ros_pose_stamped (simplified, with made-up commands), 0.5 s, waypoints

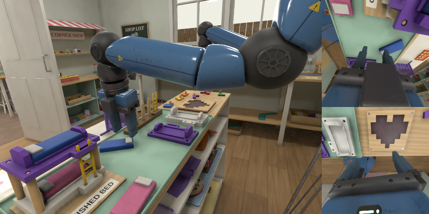R 539 -271 171, 1 1 -100, 24 -97 0, 94. L 570 263 112, 7 -17 -98, 100 7 6, 47. Camera 220 589 329, 53 -78 -32, -83 -55 -5
right_pose: {position: {x: 0.5386, y: -0.2709, z: 0.1715}, orientation: {x: -0.993, y: -0.122, z: -0.004, w: 0.002}}
right_gripper: {position: 0.0940}
left_pose: {position: {x: 0.5696, y: 0.2633, z: 0.1124}, orientation: {x: 0.680, y: 0.727, z: -0.038, w: 0.086}}
left_gripper: {position: 0.0470}

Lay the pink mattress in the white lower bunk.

right_pose: {position: {x: 0.5389, y: -0.2708, z: 0.1712}, orientation: {x: -0.993, y: -0.122, z: -0.004, w: 0.002}}
left_pose: {position: {x: 0.5467, y: 0.2819, z: 0.1067}, orientation: {x: 0.861, y: 0.491, z: -0.037, w: 0.123}}
